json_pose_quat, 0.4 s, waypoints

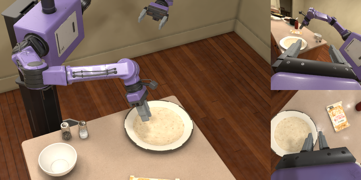R 653 -320 180, 45 -19 -87, 5 -97 23, 22. L 491 162 282, -3 -100 -7, -99 2 12, 94. Camera 1000 -1314 1311, -27 68 -69, 93 37 0
{"right": {"position": [0.653, -0.320, 0.180], "rotation": [0.108, 0.966, 0.052, 0.228], "gripper": 0.022}, "left": {"position": [0.491, 0.162, 0.282], "rotation": [0.517, 0.540, -0.494, 0.444], "gripper": 0.094}}

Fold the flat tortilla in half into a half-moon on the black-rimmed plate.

{"right": {"position": [0.683, -0.307, 0.037], "rotation": [0.183, 0.982, 0.036, 0.005]}, "left": {"position": [0.491, 0.163, 0.282]}}
